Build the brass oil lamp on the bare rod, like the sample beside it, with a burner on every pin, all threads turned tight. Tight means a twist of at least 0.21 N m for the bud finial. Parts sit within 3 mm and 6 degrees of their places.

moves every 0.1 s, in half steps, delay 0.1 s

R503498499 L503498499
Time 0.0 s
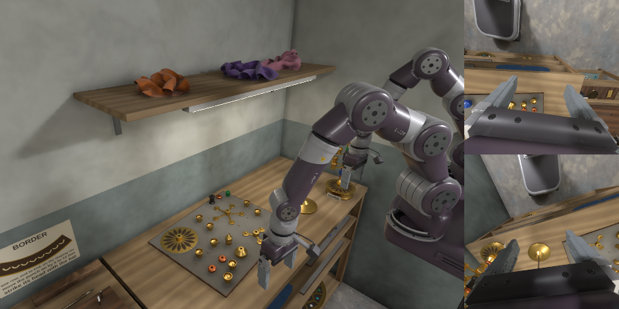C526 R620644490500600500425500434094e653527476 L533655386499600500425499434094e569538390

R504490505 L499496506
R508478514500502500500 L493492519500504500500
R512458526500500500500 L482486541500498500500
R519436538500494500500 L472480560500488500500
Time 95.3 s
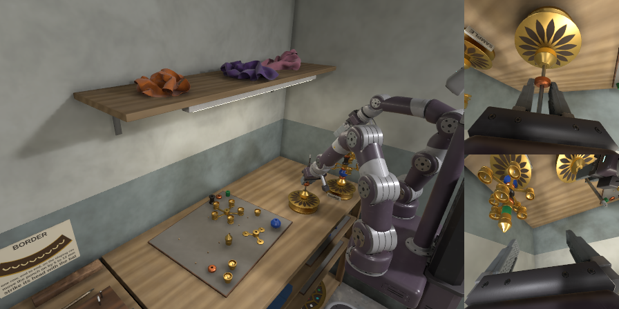C526 R633618562465579551417500444094e691575475 L594679546489579561402500482031e609586462

L499534494
Re499500502 L499514494e497502512
Le499498506
hold
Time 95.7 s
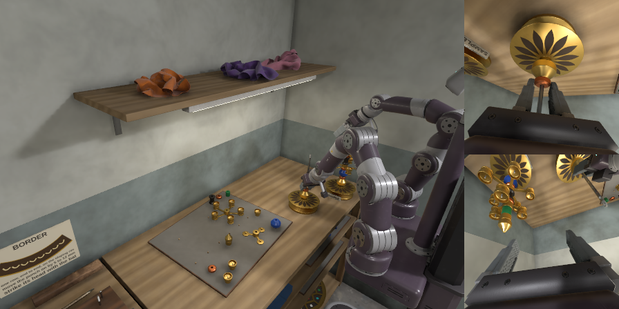C526 R633618562465579551417500444094e691575475 L594684546489579561402500482031e608587465

hold
L499498497500500500500
hold
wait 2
L499498497500500500528
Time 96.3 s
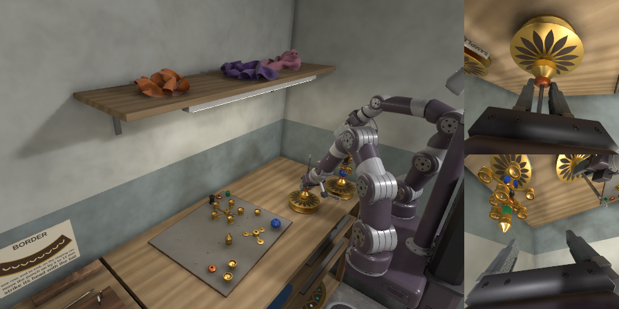C526 R633618562465579551417500444094e691575475 L594684546489579561402500482031e608587465

hold
hold
hold
L501498498
L502500482
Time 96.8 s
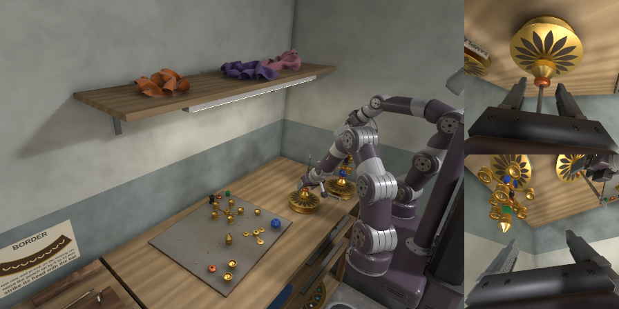C526 R633618562465579551417500444094e691575475 L594684545489579561402500482059e608587465

L502502462499498502500
L493502439499494502500
L475506422500488500500
L451510416500482500500
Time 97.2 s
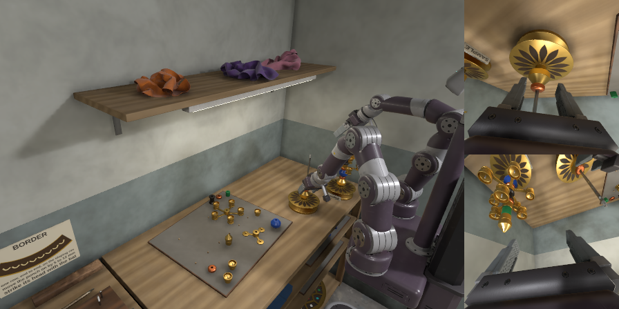C526 R633618562465579551417500444094e691575475 L592684534486579560402500478059e608584459

L431514418498476499500
L416516423498472499500
L408518427500470500500
L405518433499470502500
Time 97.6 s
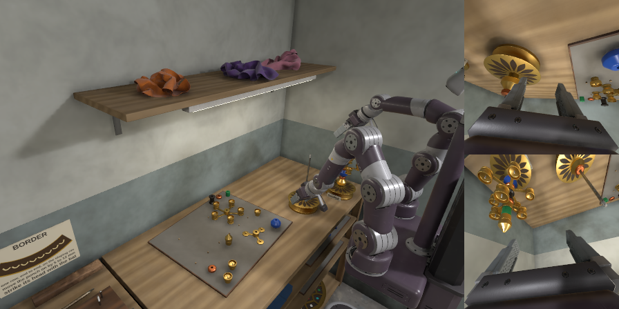C526 R633618562465579551417500444094e691575475 L576688519476579557408500461059e603583453

L405518433499468502500
L409518435499468502500
L413516435499468502500
L431512448499474502500
